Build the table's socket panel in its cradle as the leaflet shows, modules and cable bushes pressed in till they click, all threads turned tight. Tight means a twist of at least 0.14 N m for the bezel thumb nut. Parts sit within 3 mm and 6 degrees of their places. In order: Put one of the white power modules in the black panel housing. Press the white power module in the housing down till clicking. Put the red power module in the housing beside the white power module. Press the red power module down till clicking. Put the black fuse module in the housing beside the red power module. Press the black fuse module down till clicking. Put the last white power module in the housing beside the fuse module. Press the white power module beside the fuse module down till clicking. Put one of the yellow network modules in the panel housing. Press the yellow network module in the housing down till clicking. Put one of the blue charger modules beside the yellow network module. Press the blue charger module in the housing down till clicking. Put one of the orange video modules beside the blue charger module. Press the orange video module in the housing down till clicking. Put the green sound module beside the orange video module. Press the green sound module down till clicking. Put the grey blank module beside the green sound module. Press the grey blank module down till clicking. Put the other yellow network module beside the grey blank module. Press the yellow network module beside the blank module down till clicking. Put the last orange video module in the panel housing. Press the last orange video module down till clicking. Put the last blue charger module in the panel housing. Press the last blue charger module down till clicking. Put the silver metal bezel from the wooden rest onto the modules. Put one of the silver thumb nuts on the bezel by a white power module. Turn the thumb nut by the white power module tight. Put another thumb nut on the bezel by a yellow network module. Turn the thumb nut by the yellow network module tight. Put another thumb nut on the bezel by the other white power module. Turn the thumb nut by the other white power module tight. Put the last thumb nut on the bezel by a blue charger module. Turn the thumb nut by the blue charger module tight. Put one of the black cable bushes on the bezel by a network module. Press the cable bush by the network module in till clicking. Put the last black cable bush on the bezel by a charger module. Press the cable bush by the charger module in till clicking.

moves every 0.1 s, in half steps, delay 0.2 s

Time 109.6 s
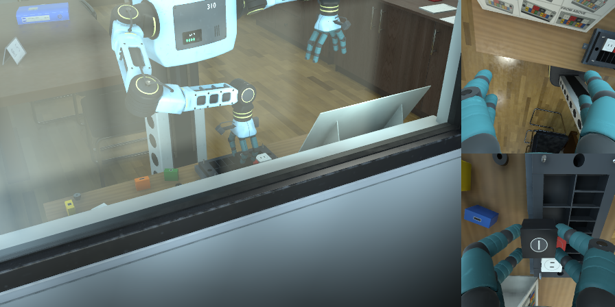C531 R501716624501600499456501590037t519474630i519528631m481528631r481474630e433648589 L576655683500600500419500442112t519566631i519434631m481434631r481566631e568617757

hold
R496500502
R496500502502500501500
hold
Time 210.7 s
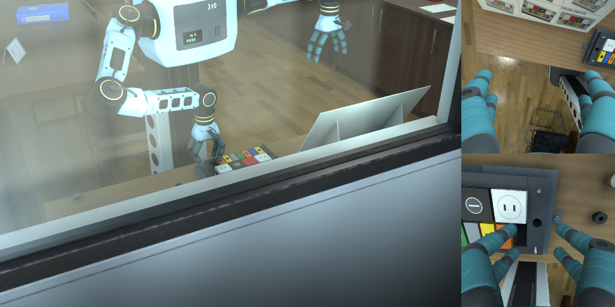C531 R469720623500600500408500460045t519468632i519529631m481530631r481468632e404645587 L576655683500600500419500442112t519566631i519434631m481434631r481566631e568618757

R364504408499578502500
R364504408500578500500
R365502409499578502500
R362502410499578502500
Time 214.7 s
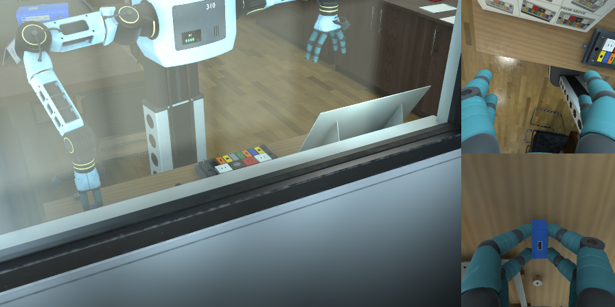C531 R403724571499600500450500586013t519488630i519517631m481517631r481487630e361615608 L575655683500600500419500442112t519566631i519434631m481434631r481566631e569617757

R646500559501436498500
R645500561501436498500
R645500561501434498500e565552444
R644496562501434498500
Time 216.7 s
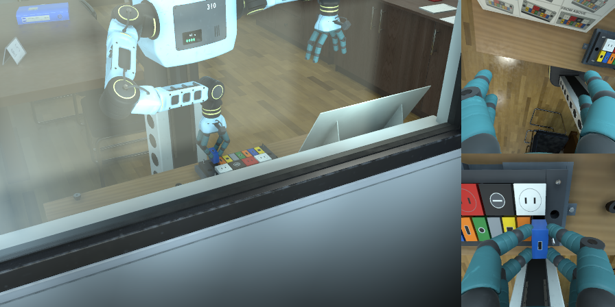C531 R480717631501600500410501457013t519488630i519517631m481517631r481487630e419647586 L576655683500600500419500442112t519566631i519434631m481434631r481566631e568618757

R504510501497498510500
R503514500
R500514500
R497514500
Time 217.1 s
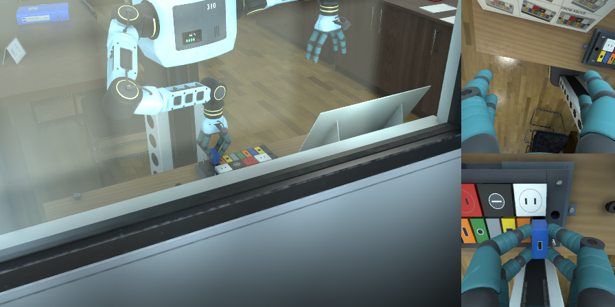C531 R480718631496600499410496456013t519488630i519517631m481517631r481487630e422648587 L576655683500600500419500442112t519566631i519434631m481434631r481566631e568618757

R496514502
R497514500
R497512500
R497508500
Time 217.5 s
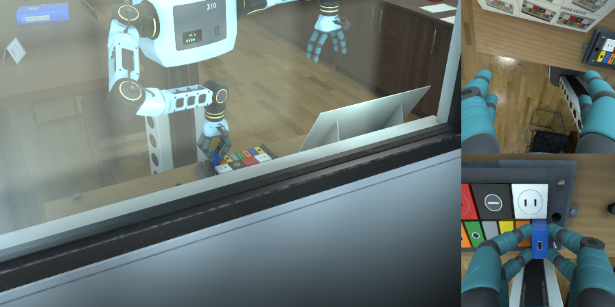C531 R480721631496600499410496456013t519488630i519517631m481517631r481487630e422649588 L576655683500600500419500442112t519566631i519434631m481434631r481566631e568618757

Rt500529483i500454462m500454463
hold
hold
hold
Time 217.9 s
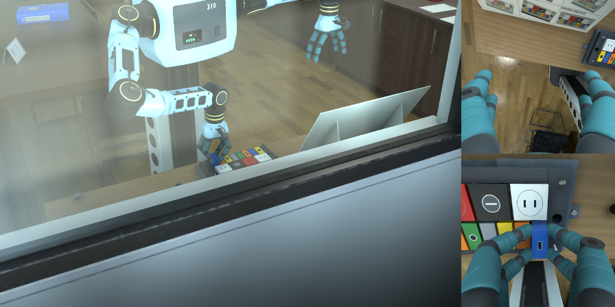C531 R480722631496600499410496456013t519488630i519517631m481517631r481487630e422649588 L576655683500600500419500442112t519566631i519434631m481434631r481566631e568618757

Rt500523488i500462475m500462475r500535477
Rt500508497i500485494m500485494r500513494
Rt500499500i500501500m500501500r500499500
Rt500497500i500503500m500503500r500497500
Rt500496500i500505500m500505500r500496500
Rt500490500i500508500m500508500r500491500
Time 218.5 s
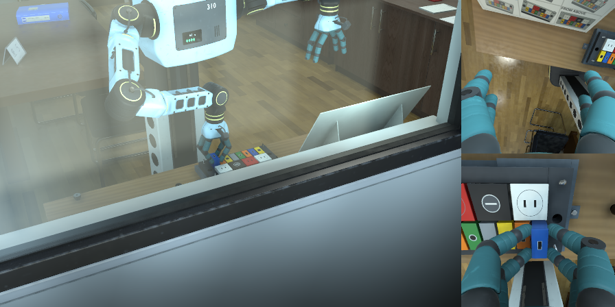C531 R480722631496600499410496456018t519485630i519520631m481519631r481484631e422649588 L576655683500600500419500442112t519566631i519434631m481434631r481566631e568618757

hold
Ri500502500m500503500
hold
Rm500499500
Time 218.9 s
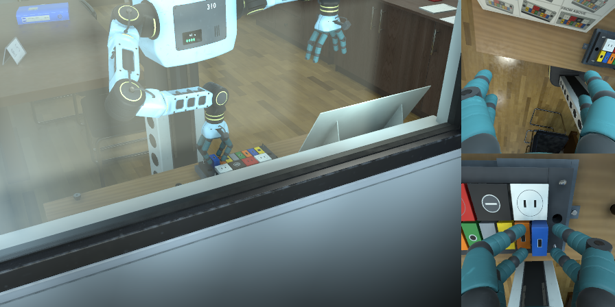C531 R480722631496600499410496456034t519475631i519526631m481526631r481475631e422649588 L576655683500600500419500442112t519566631i519434631m481434631r481566631e568618757

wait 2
R497478500
R496460499
R490462497501500496500
R480480493503500492500
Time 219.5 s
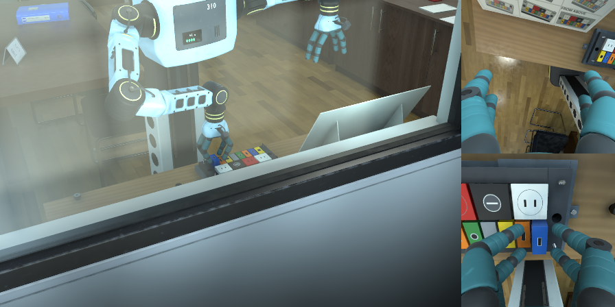C531 R480718631496600499410496456034t519475631i519525631m481525631r481475631e422648587 L576655683500600500419500442112t519566631i519434631m481434631r481566631e568618757

R470492487
R462498484
R469516488
R484536495
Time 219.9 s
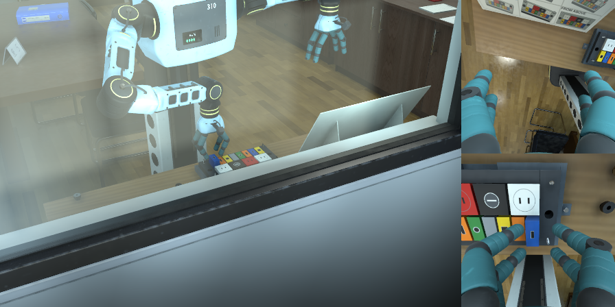C531 R476716629500600500410500456034t519475631i519525631m481525631r481475631e415646586 L576655683500600500419500442112t519566631i519434631m481434631r481566631e568618757

R494542498
R497532500
R497526500498500499500i500498499m500498499r500501500
R496524499t500503500i500493498m500493498r500505499
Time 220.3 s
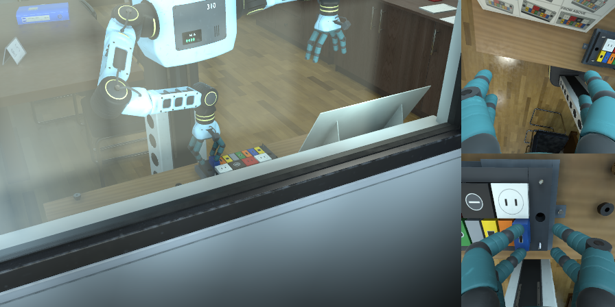C531 R474722629500600500410500456033t519476630i519525631m481525631r481476630e413647587 L576655683500600500419500442112t519566631i519434631m481434631r481566631e568618757

R496530499t500506499i500488497m500488497r500510498
R496528499t500506499i500488497m500488497r500511498
R496522499i500494499m500494499r500508499
Rt500501500i500501500m500501500r500504500
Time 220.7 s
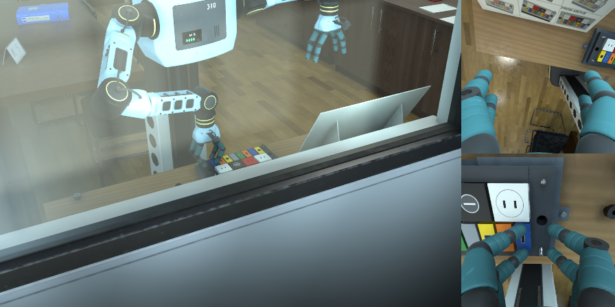C531 R475724629501600500410501456020t519480629i519516629m481516629r481480629e413648587 L576655684500600500419500442112t519566631i519434631m481434631r481566631e569617757

Rt500500501i500502501m500501501r500502501
R488518496t500499502i500503502m500502502r500501502
Rt500498502i500503502m500502502r500500502
R490516497t500497502i500506501m500506501r500497502
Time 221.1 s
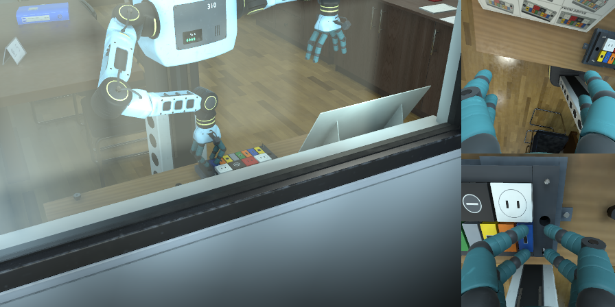C531 R475725629502600501410502456019t519481629i519516629m481516629r481481629e413648587 L576655684500600500419500442112t519566631i519434631m481434631r481566631e569617757

R490502497
R489486494t500497501i500505500m500505500
R483478479499488504500r500498501
R473476459500470503500
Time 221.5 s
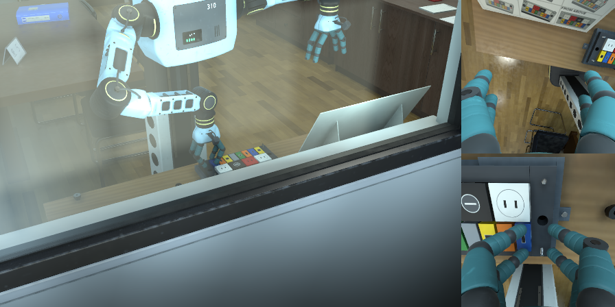C531 R474724628501600500410501456027t519477631i519521630m481521630r481478630e412648587 L576655683500600500419500442112t519566631i519434631m481434631r481566631e569618757

R453488426499440502500t500498501i500503501m500503501r500498501
R435500400499416502500i500502501
R423508380500398500500r500498500e412426496
R417512371500390500500m500501500
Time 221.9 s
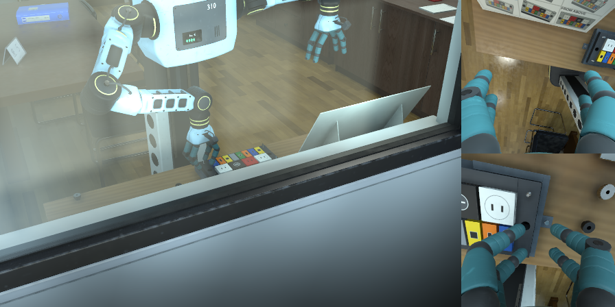C531 R467721617500600500428500431032t519475631i519524631m481524631r481476631e403640585 L576655683500600500419500442112t519566631i519434631m481434631r481566631e568618757

R417514366500386500500
R417514368500386500500
R420516374500388500500
R426518383498398499500
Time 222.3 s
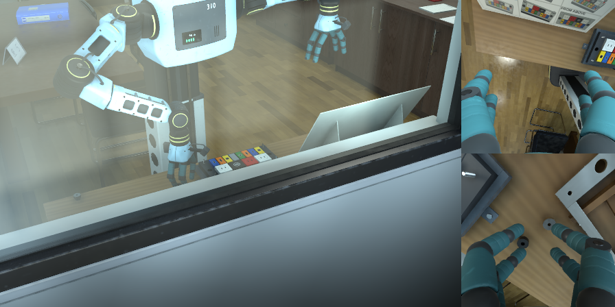C531 R453724594500600501487501401033t519475631i519525631m481525631r481475631e388629587 L575655683500600500419500442112t519566631i519434631m481434631r481566631e568618757

R441522407497422500500
R459524436497448500500
R477518467499472502500
hold
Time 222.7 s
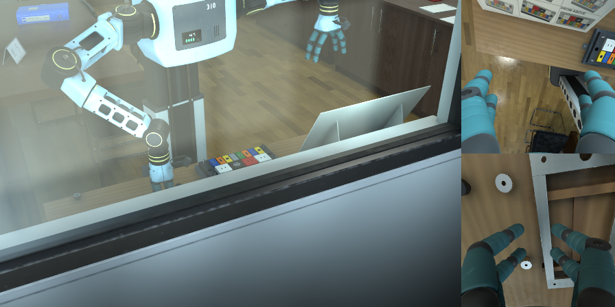C531 R442728576500600500538500407033t519475631i519525631m481525631r481475631e382626589 L575655683500600500419500442112t519566631i519434631m481434631r481566631e568618757

hold
hold
hold
hold
R500500500
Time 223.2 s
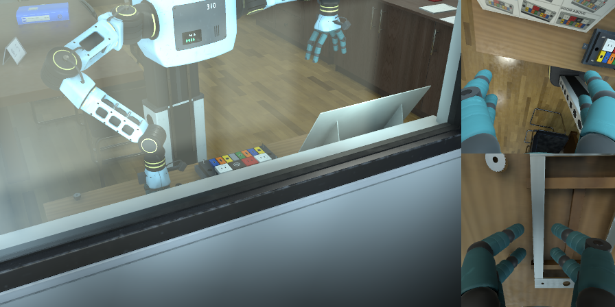C531 R441729575500600500542500409033t519475631i519525631m481525631r481475631e383626589 L575655683500600500419500442112t519566631i519434631m481434631r481566631e568618757

R502500501
hold
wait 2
R498510503
R498520503
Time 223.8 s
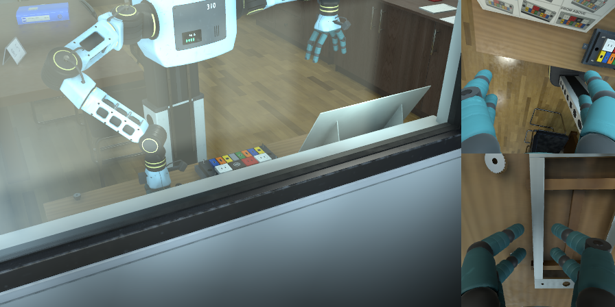C531 R441729575500600500542500409033t519475631i519525631m481525631r481475631e383626589 L575655683500600500419500442112t519566631i519434631m481434631r481566631e568618757

R499524502
R500522500
hold
R499506502
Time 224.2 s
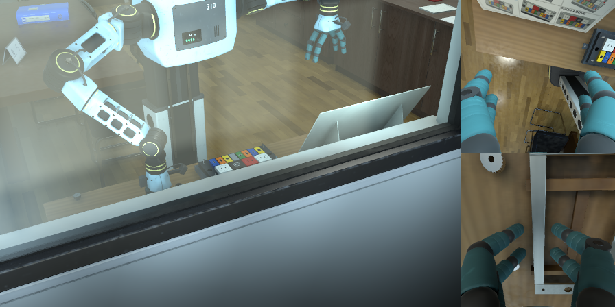C531 R441733575500600500542500409033t519475631i519525631m481525631r481475631e385628588 L575655683500600500419500442112t519566631i519434631m481434631r481566631e568618757

hold
hold
Rt500506500i500495500m500495500r500505500
hold
Rt500506500i500495500m500495500
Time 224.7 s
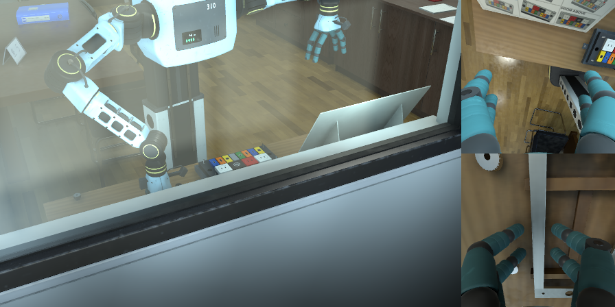C531 R441734575500600500542500409031t519476632i519524631m481524631r481476631e385628588 L575655683500600500419500442112t519566631i519434631m481434631r481566631e568618757

Rt500506500i500495500m500495500r500505500
Rt500506500i500495500m500495500r500504500
Rt500506500i500495500m500495500r500505500
Rt500506500i500495500m500495500r500504500
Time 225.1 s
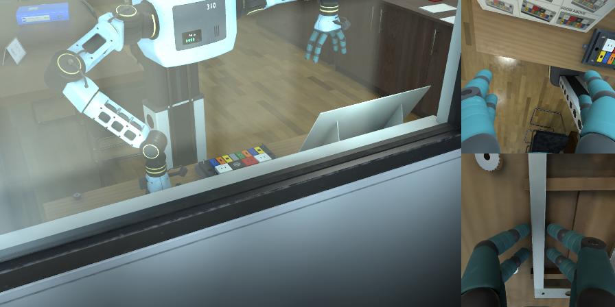C531 R441734575500600500542500409015t519485632i519517631m481517631r481482631e385628588 L575655683500600500419500442112t519566631i519434631m481434631r481566631e568618757

Rt500501499i500495500m500495500r500504500
Rt500500499i500500499m500500499r500504500
R499500502i500500499m500500499r500505500
Rt500516494i500480491m500480491r500518492
Rt500527486i500463478m500463478r500534479
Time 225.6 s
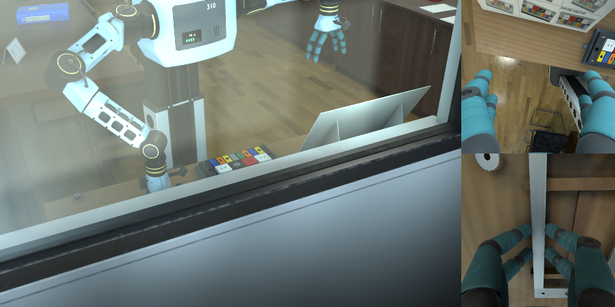C531 R441734575500600500542500409014t519485631i519516631m481516631r481486631e385628588 L575655683500600500419500442112t519566631i519434631m481434631r481566631e568618757

Rt500534477i500453462m500453462r500543463
Rt500533478m500454463r500542464
R502486504m500455463
R504466508t500531479
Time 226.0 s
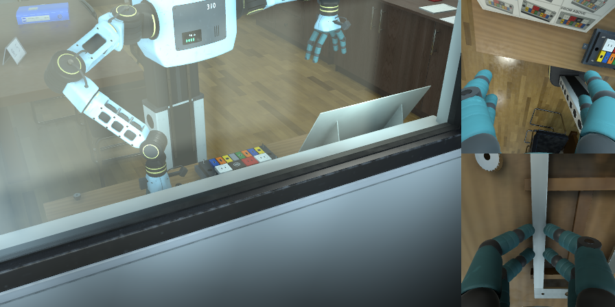C531 R441734575500600500542500409009t519489630i519514631m481514631r481488630e385628588 L575655683500600500419500442112t519566631i519434631m481434631r481566631e568618757

R516452525
R534450548e504484495
R552458573503500500500
R564470587504500501500
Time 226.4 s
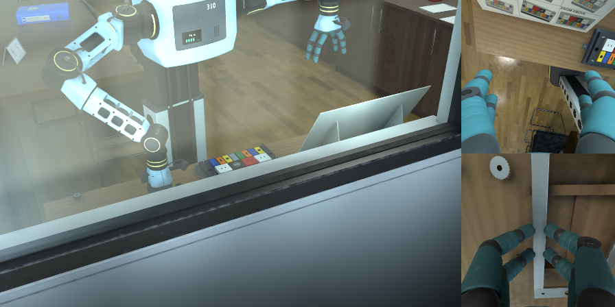C531 R444727578500600500542500409009t519489630i519514631m481514631r481489630e383626589 L575655683500600500419500442112t519566631i519434631m481434631r481566631e568618757

R568480595506500502500
R571486597
R572490600503500502500
R572490600504500501500
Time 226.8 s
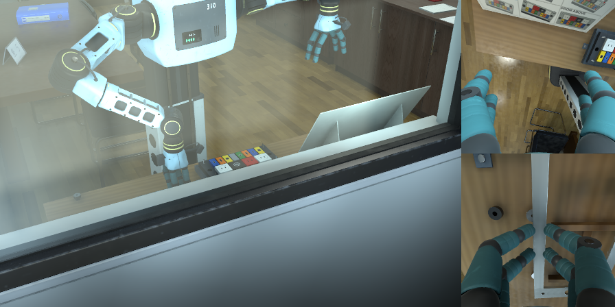C531 R456723594499600503542503409009t519489630i519514631m481514631r481489630e392628585 L576655683500600500419500442112t519566631i519434631m481434631r481566631e568617757

R572490600504500501500
R573490599504500501500e597528489
R573490599504500501500e604528496
R572490600t500530480
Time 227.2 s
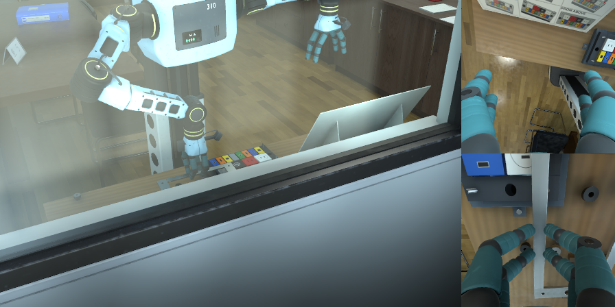C531 R471721614497600505542506409009t519489630i519514631m481514631r481489630e408633582 L575655683500600500419500442112t519566631i519434631m481434631r481566631e568618757

R572490600504500501500
R572490600
R569492598504500501500
R567492594
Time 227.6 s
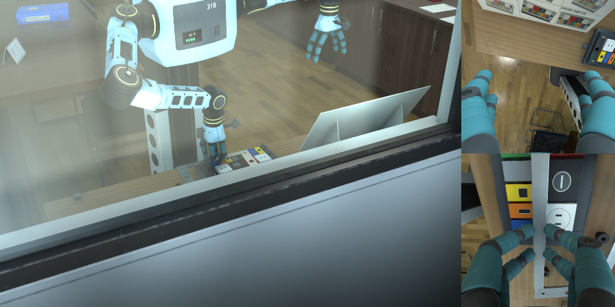C531 R482720630496600507542508410009t519489630i519514631m481514631r481489630e427639583 L576655683500600500419500442112t519566631i519434631m481434631r481566631e568617757

R558496582503500500500
R546500565504500498500
R530502543
R513502523
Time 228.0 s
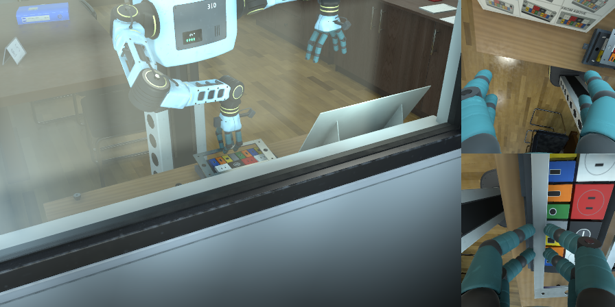C531 R494720646495599509542511410009t519489630i519514631m481514631r481489630e442644590 L576655683500600500419500442112t519566631i519434631m481434631r481566631e568617757

hold
Rt500530481m500454462
hold
hold
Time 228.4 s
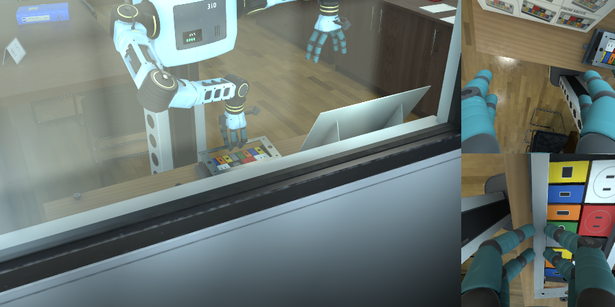C531 R496720647495599510542511410009t519489630i519514631m481514631r481489630e444645591 L576655683500600500419500442112t519566631i519434631m481434631r481566631e568617757

hold
hold
R497498498
hold
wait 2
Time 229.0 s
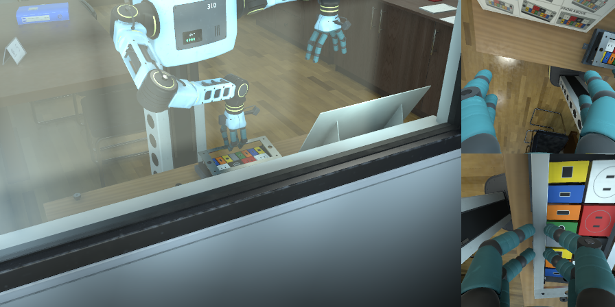C531 R496720647495599510542511410009t519489630i519514631m481514631r481489630e444645591 L576655683500600500419500442112t519566631i519434631m481434631r481566631e568617757

R496500502492498497500
R495502504488496496500
R495502504488496496500
R496502502
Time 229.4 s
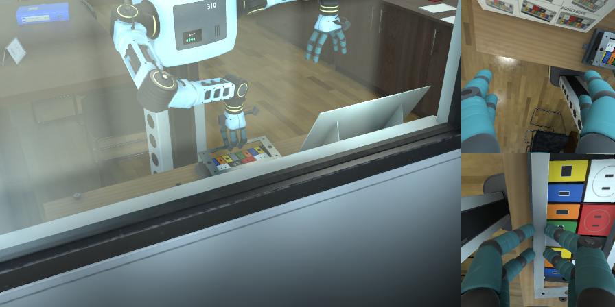C531 R495720647496600507543508410009t519489630i519514631m481514631r481489630e445645592 L576655683500600500419500442112t519566631i519434631m481434631r481566631e568617757

R497504500
R497506500t499530482
R497508500
R497508500
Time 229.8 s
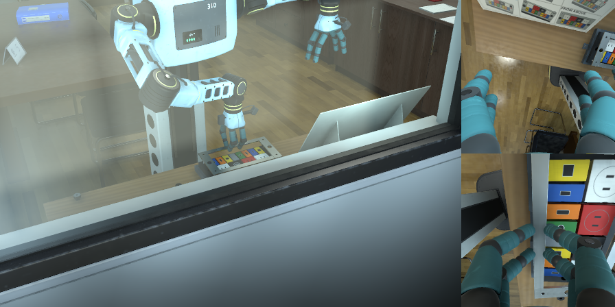C531 R495721647497600504544505410009t519489630i519514631m481514631r481489630e446645592 L576655683500600500419500442112t519566631i519434631m481434631r481566631e568617757

R497508500
R497508500
R497508500
R497508500
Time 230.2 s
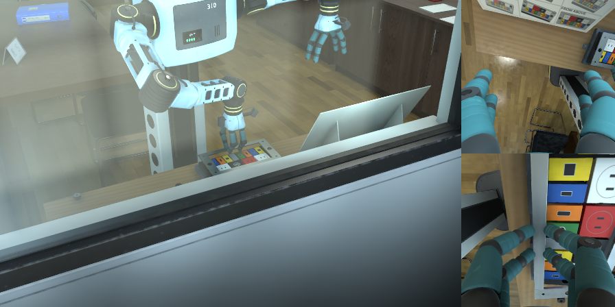C531 R495723647497600504544505410009t518489630i519514631m481514631r481489630e446646592 L576655683500600500419500442112t519566631i519434631m481434631r481566631e568617757

hold
hold
hold
Rt500516492i500472485m500473485r500525485
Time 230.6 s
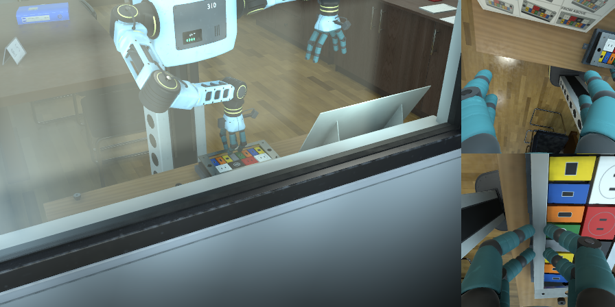C531 R495724647497600504544505410009t518489630i519514631m481514631r481489630e446646593 L576655683500600500419500442112t519566631i519434631m481434631r481566631e568617757

Rt500501500i500501500m500501500r500501500
Rt500498500i500502500m500502500r500498500
Rt500496500i500504500m500504500r500496500
Rt500491500i500507500m500507500r500492500
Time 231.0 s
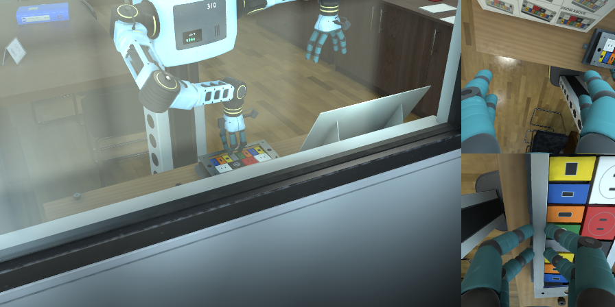C531 R495724647497600504544505410012t518487631i519516631m481516631r481487631e446646593 L576655683500600500419500442112t519566631i519434631m481434631r481566631e568617757

Rt500490500i500508500m500508500r500491500
Rt500494500i500508500m500508500r500494500
Ri500507500m500506500
Ri500506500m500505500
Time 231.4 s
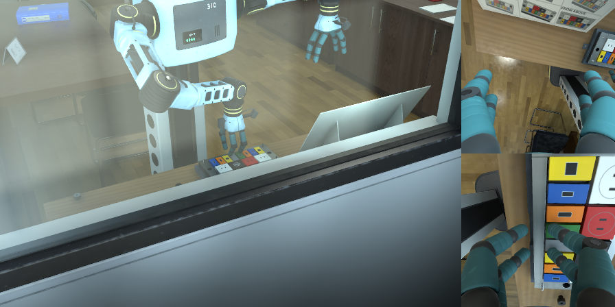C531 R495724647497600504544505410028t518478631i519522631m481522631r481479631e446646593 L576655683500600500419500442112t519566631i519434631m481434631r481566631e568617757

R497498500m500503500
R497488500
R497476500i500500501m500499501
R497466500i500496500m500496500
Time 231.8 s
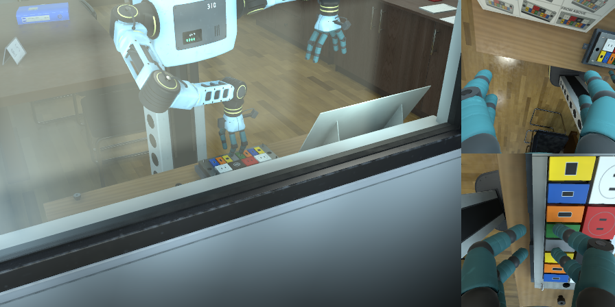C531 R495723647497600504544505410033t518478631i519527631m481526631r481478631e446646593 L576655683500600500419500442112t519566631i519434631m481434631r481566631e568617757

R497466500i500495500m500496500
R499476502i500496500
hold
hold
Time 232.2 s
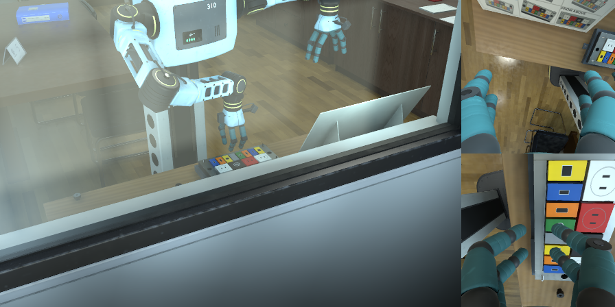C531 R495717647497600504544505410029t518478631i519523631m481523631r481478631e446644591 L576655683500600500419500442112t519566631i519434631m481434631r481566631e568617757

hold
R487494485500502500500t500499500i500501500m500501500r500499500
R472492468500504500500
R449496441499508502500
R432506418498512503500
